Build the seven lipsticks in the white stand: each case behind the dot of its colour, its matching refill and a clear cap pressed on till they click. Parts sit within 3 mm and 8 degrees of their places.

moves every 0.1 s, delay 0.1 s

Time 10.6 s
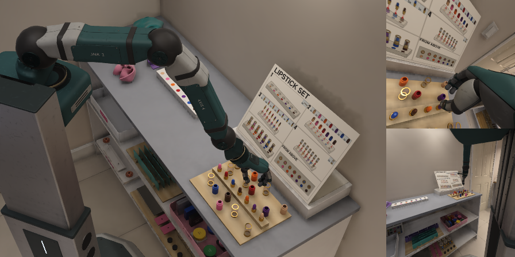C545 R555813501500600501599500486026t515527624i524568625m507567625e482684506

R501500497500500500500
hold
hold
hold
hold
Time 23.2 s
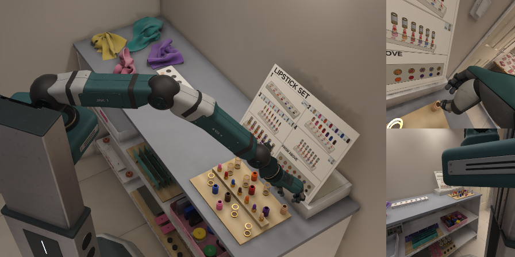C545 R583823493506599516593500462026t515527624i524568625m507567625e481720504

hold
hold
hold
hold
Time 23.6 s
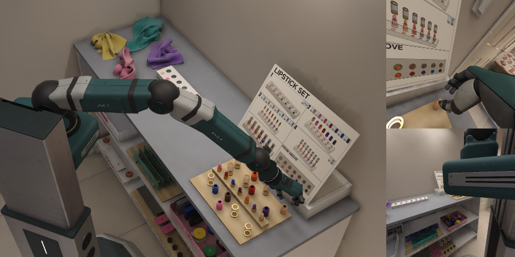C545 R583826493507599516593500462026t515527624i524568625m507567625e481724504

R500501500
R500502500
R500513500
R499527499
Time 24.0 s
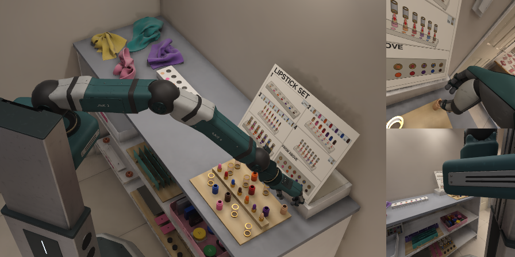C545 R583826493506599516593500462026t515527624i524568625m507567625e481724504

R499532499
R500526500
R500517500
R499510500
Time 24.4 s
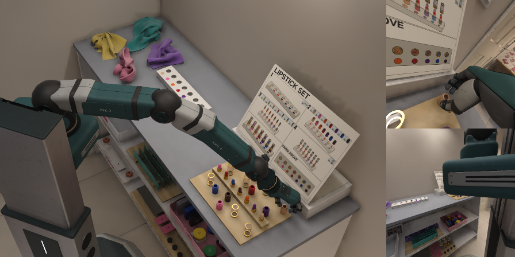C545 R583837493506599516593500462026t515527624i524568625m507567625e482733504

R499505500
R500502500
hold
hold
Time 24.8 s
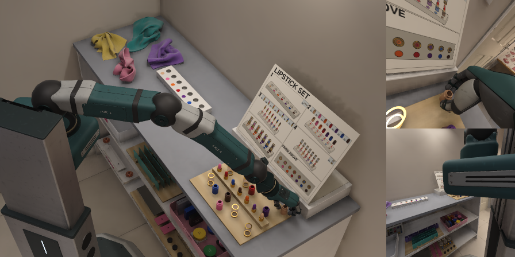C545 R583840493506599516593500462026t515527624i524568625m507567625e482736504

Rt500503500i500497500m500496500
Rt500505500i500495500m500495500
Rt500505500i500495500m500494500
Rt500504500i500495500m500494500
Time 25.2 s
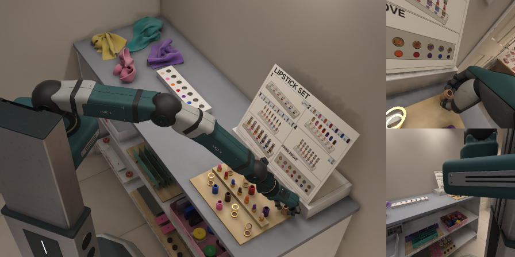C545 R583840493506599516593500462019t515530624i524564625m507564626e482736504

Rt500499500i500495500m500499500
Rt500506498i499498499m500497498
R500499500t501514496i499496498m499495497
R500494500t501517495i499495498m499494497
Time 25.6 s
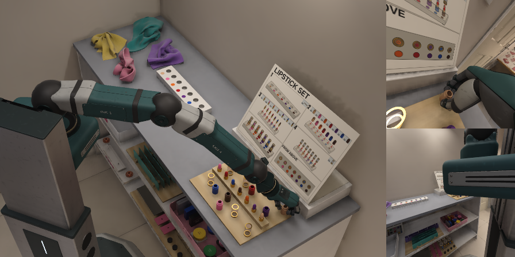C545 R583840493506599516593500462017t515530624i524562625m507561625e482736504

R500486500t501512497i499495499m500495498
R499475502i499494498m500494498
R497469506
R488470520500497500500
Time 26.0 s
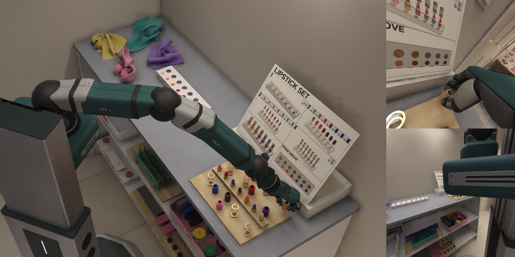C545 R583833494507598516593500462015t515531624i524562625m506561625e482730504

R479477535500494500500
R474486546500493500500t501513496
R473493549500492501500t501514495i499494498m500493497
R473498550500491501500t502516495i498493498
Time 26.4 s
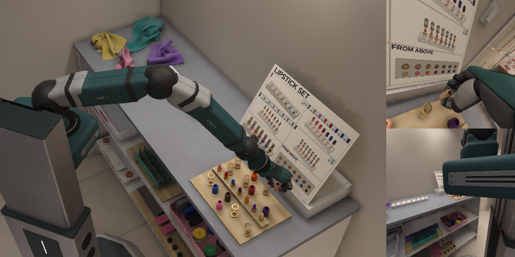C545 R574825508506598516595499470015t515532624i524562625m506561625e479714509

R473501550500491501500t502516495i498492498m499492497
R472502550500491500500
R472501550500491500500
R472501550500491501500
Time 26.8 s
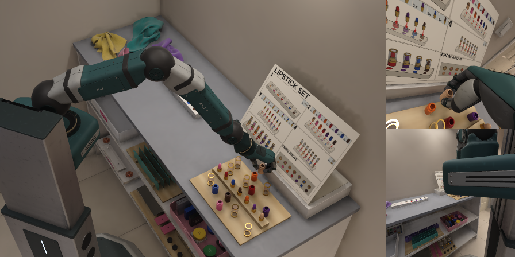C545 R563825529504599516598499482014t515532624i524562626m506561625e477706519

R472502551500490501500
R472502551500490500500t501514496i499492497m500493497
R472502551500490500500t501512496i499493497m501494497
R472501550500490500500t500512497i499494498
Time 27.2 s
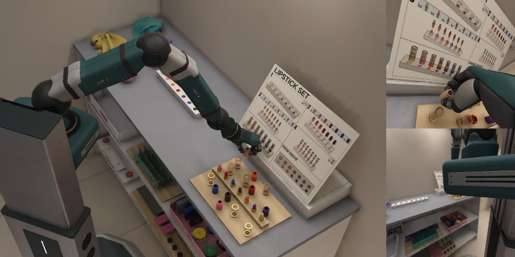C545 R552826549502599516600499496015t515532624i524562625m506561625e474702529

R472501551500489500500m500495498
R472501550500489500500t501512497i499495499
R472502551500489501500
R472501551500489500500t501514496i499493498m500493497
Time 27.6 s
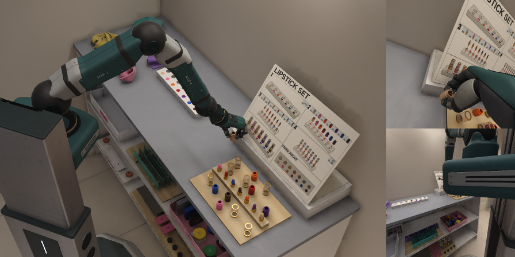C545 R542826567500599515600499510015t515532624i524562625m506561625e470699539

R471501551500489500500
R471501550500489500500t501516495i499491497m500492497
R471502550500489500500
R471502550500489500500
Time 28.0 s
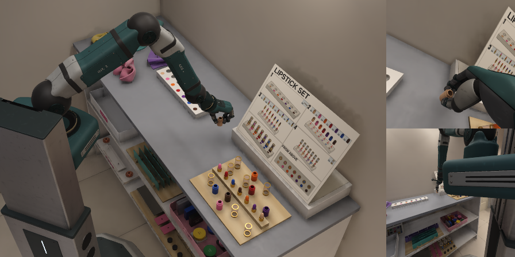C545 R529827590497599514596499527015t515532624i524562625m507561625e466699550

R471501551500489500500
R471501551500489500500
R471501550500489500500
R471502550500489500500
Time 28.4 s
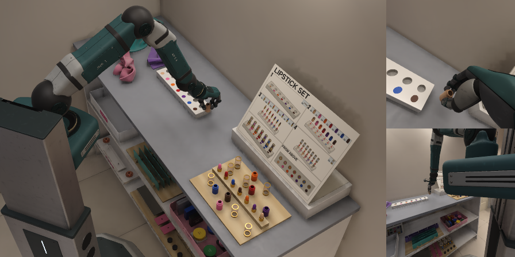C545 R518827610495599513590499543014t515532624i524561625m507561626e461700561

R471502550500489500500
R471501550500489500500
R471501550500489500500
R471501550500490500500
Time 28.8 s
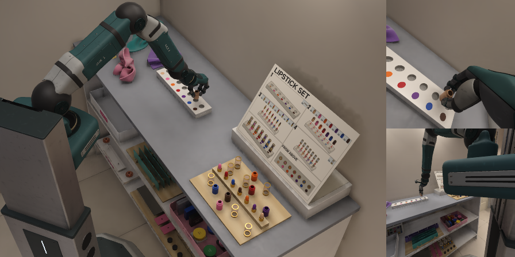C545 R506828631493599512582499557014t515532624i524561625m507561626e454703570

R471501549501490500500
R471501549501490499500t503516495
R471501549500490499500
R470501550500491500500
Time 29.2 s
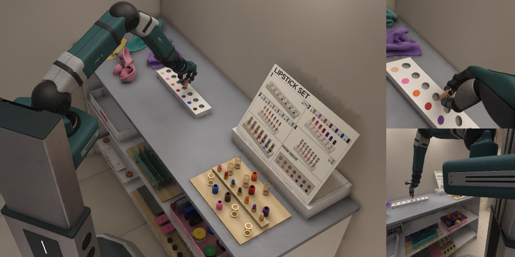C545 R495829651493599510573498568015t515532624i524561625m507561625e448707579

R470501550500491500500
R471502549501492500500
R472503547501492500500
R477506538501493500500
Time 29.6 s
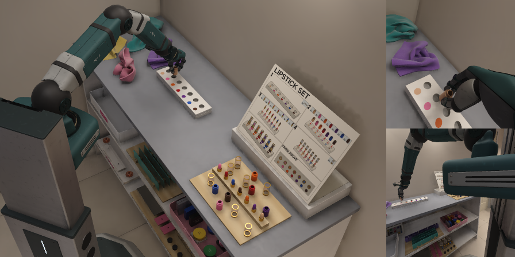C545 R483829672491599509564499577015t516532624i524561625m507561625e441715587

R483509527500495500500
R491510514
R497508505501499500500t501511497i498495499m499495498
R500504501
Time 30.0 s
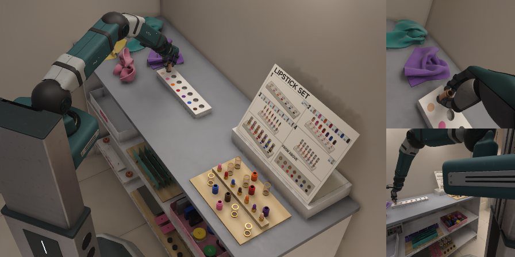C545 R478833682491599508560499580015t516532624i524562625m507561625e437725592

R500502499i499494498
R500501499
hold
R500500500
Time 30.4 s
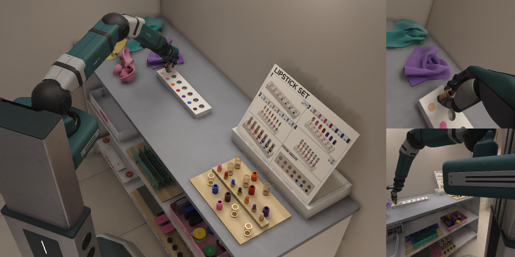C545 R478834682491599509560498580015t516532624i524562625m506561625e437726592

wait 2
R499500500
R497501500
hold
R499502500
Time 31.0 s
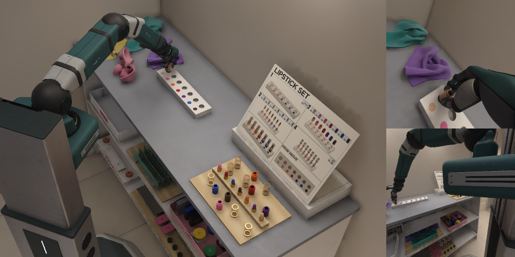C545 R477834682491599509560498580015t516532624i524562625m506561625e437726592

R500504500
R500506500
R500507500
R500508500
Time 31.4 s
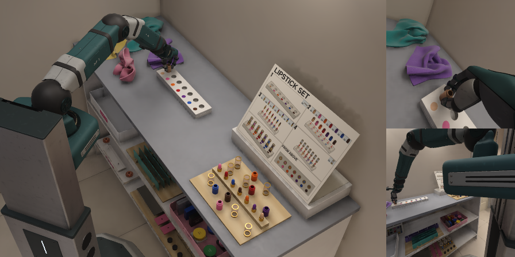C545 R477836682491599509559498580015t516532624i524562625m506561625e437727592

R500506500
R500505500
hold
Rt500512496i498494498
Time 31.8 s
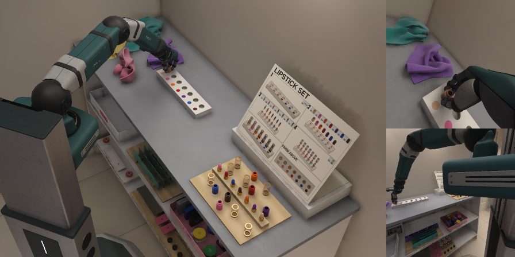C545 R477838682491599509559498580015t516532624i524562625m506561625e437729593

Rt500514496i498493498m500494498
Rt501516495i498492498
Rt501513496i499494498m500495498
Rt500504499i500498499m500498499
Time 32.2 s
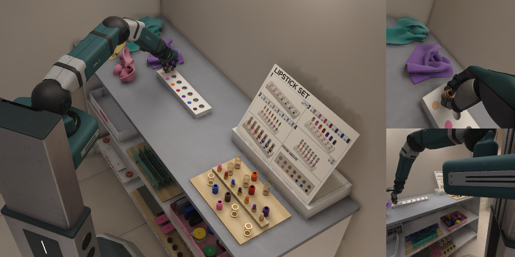C545 R477838682491599509559498580015t515532624i523562625m506561625e437729593

R500501500t500499500i500501500m500501500
R500500500t500497500i500503500m500503500
R500497500t500496500i500505500m500505500
R500492500
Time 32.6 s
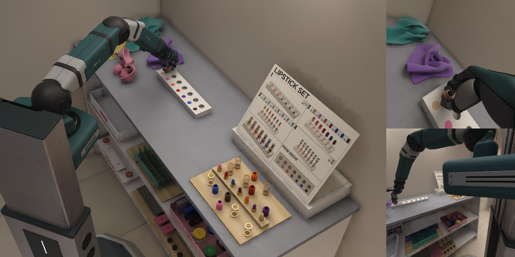C545 R477838682491599509559498580018t515529625i524563625m506562625e437729593

R500485499i500502500m500503500
R502479493
R504475484499501499500
R509480468499502499500m500501500
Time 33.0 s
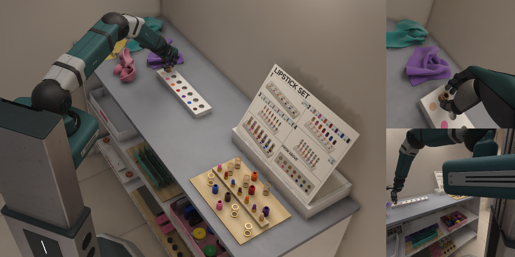C545 R477834681491599509559498580025t515527624i524567625m506566625e437724592

R513488454498502498500
R515495447498503498500
R515498446498504498500
R516500445498504499500
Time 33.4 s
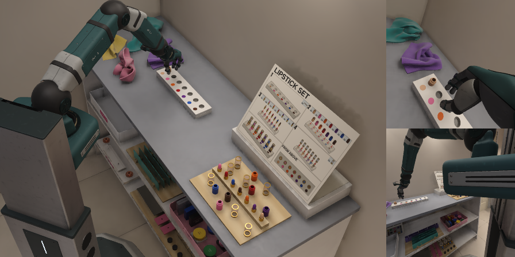C545 R482827664494600508562497578026t515526624i524567625m506567625e440709586

R517501444497505499500
R517501444497505499500
R517500445498505498500
R517500445498505498500
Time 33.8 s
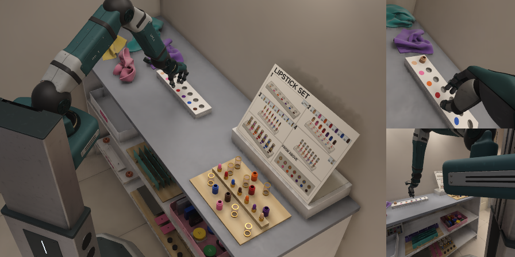C545 R488827641497600505567498574026t515526624i524567625m506567625e445700578

R516500445497506498500
R516501444497506499500
R517500445497507499500
R517500445498507498500
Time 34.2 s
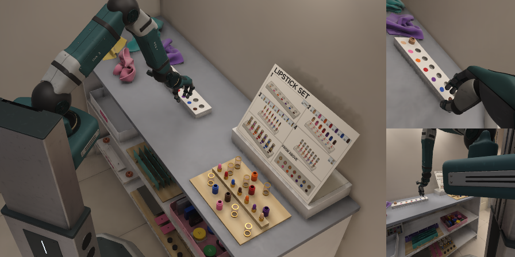C545 R494827618500600503573498568026t515526624i524567625m506567625e450694569

R518500444498508498500
R517501443497508499500
R517500444497508499500
R517500444497509499500
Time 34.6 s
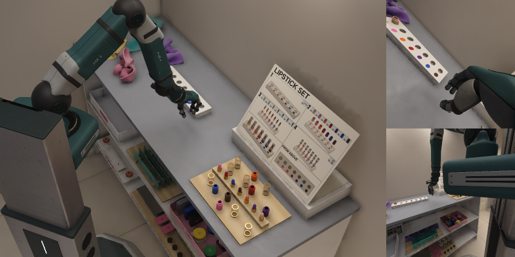C545 R500827595502600500580499560026t515526624i524567625m506567625e456691559

R517500443497509499500
R517500443497509499500
R517500443497510498500
R517500443497510498500
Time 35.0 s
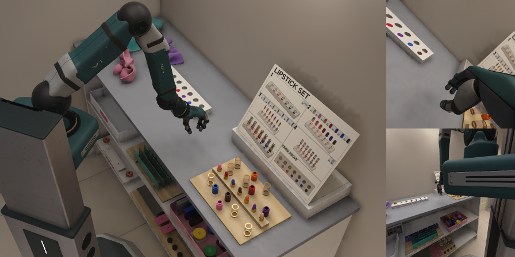C545 R507827572503600496587499549026t515526624i524567625m506567625e461689547

R517500444497510499500
R517500443497510499500
R517500443497510499500
R517501443497510499500
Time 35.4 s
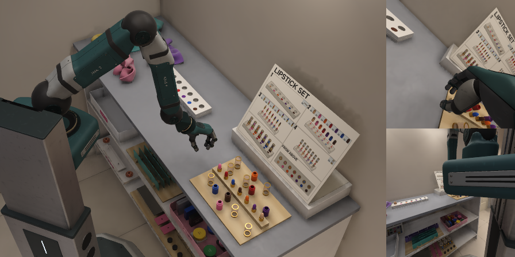C545 R513827549504600492593499536026t515526624i524567625m506567625e465689534

R517501443497510500500
R516500443497510500500
R516499443497510499500
R516500443497509499500
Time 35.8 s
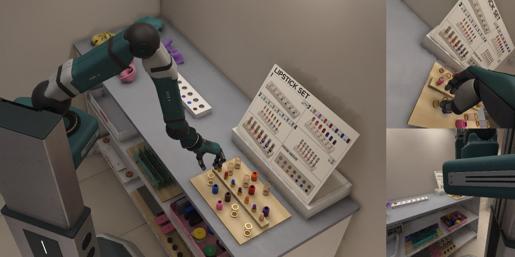C545 R520827526503599488598500522026t515526624i524567625m506567625e468689521

R516500444497508500500
R513501452497507500500
R510501462498506499500
R506503477
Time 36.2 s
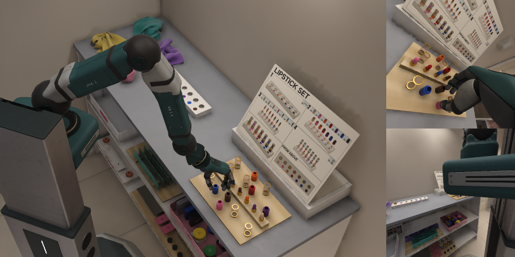C545 R526827504501599484600500510026t515526624i524567625m506567625e468691509

R503505488
R501504495499500500500
hold
R499501499
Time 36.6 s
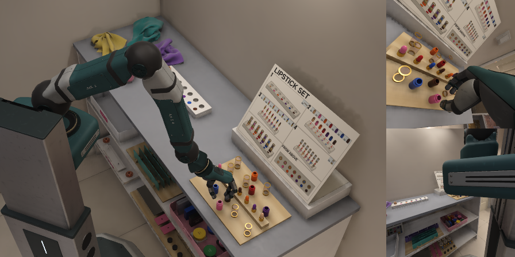C545 R527829498501598483600500507026t515526624i524567625m506567625e469693506

hold
hold
hold
R500509501
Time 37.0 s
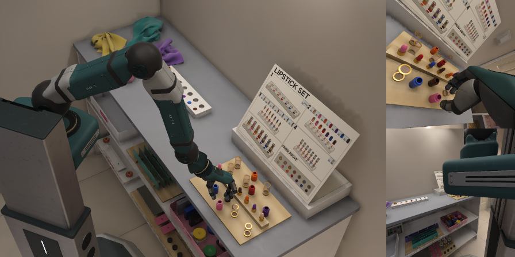C545 R527829498501598482600500507026t515526624i524567625m506567625e469693506

R500517502
R500521502
R500520501500500500500
R499515500
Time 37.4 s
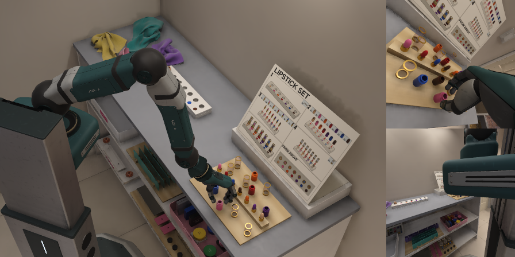C545 R527836498501598483600500507026t515526624i524567625m506567625e472698506

R500509500
hold
hold
hold
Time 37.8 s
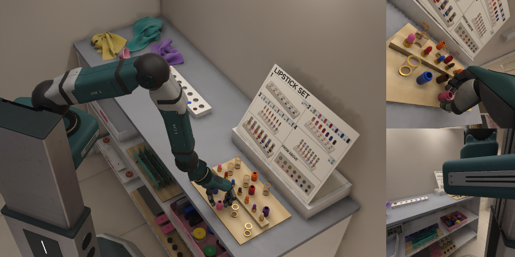C545 R527839498501598483600500507026t515526624i524567625m506567625e474702505

Rt500505500i500496500m500496500
hold
Rt500505500i500496500m500496500
Rt500505500i500495500m500496500
Rt500501500i500499500m500501500
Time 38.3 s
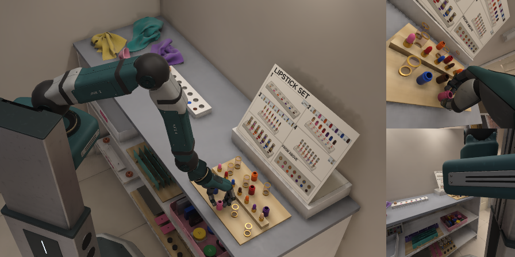C545 R527839498501598483600500507018t515530625i524563625m506564625e474702505

Rt501507498i499498499m500498499
Rt501514496i499495498m500495498
Rt502517494i499492497m500492497
R500499500
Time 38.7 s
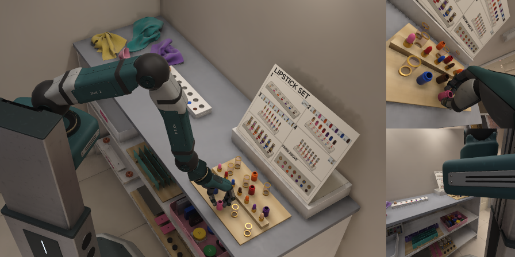C545 R527839498501598483600500507015t515533624i524563625m506563625e474702505

R500493500t501516495i499491497m500492497
R500486501t501515495
R500476502
R498470507500499500500
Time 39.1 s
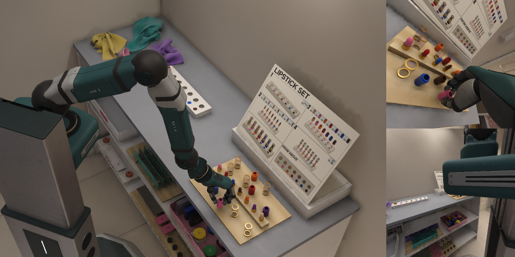C545 R527835499501598483600500507015t516533624i525562625m506563625e473700506

R494470522500495500500
R489477539500492501500
R486486550500490501500
R486493554501489500500
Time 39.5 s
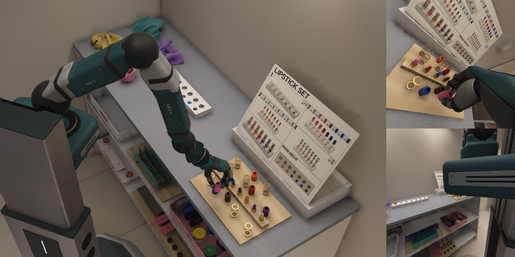C545 R525825507502599483599500513015t516533624i525562625m506563625e467689511

R486498555501488500500
R485500556501488500500
R484501556501487500500
R485501556501487500500
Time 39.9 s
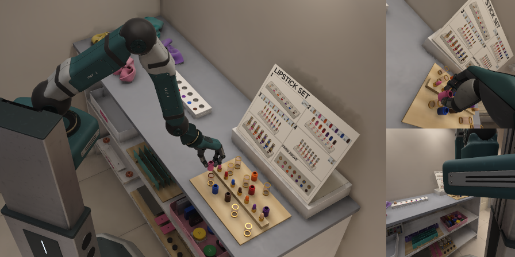C545 R518823532506599484595500532015t516533624i525562625m506563625e465686523

R485502556501487501500
R485502556501487501500
R484501557501487500500
R484501557501488500500
